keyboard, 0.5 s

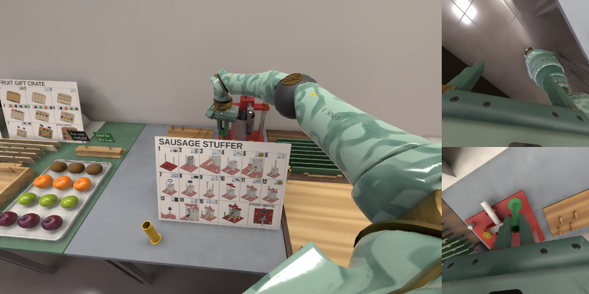R 10 467 578, 1 100 -2, -95 2 31, 14. L -511 284 -79, 0 100 1, 87 0 49, 110. Base. Camera 626, 0 69 72, 100 0 0

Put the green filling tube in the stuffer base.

R> f1 e1 x14
